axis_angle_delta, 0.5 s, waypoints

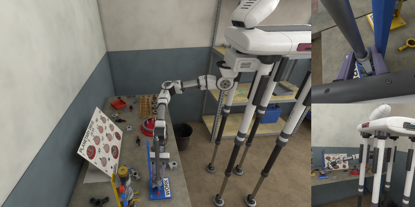R 638 495 91, 1 81 -59, 100 0 0, 34. Base. Camera 589 980 845, 8 -84 -54, -100 -7 -3

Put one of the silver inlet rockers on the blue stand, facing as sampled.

position: -0.2 0.2 0.1; rotation: -0.73 -0.39 -0.56 0.1; gripper: 2.5
base: 0.0 0.0 0.0
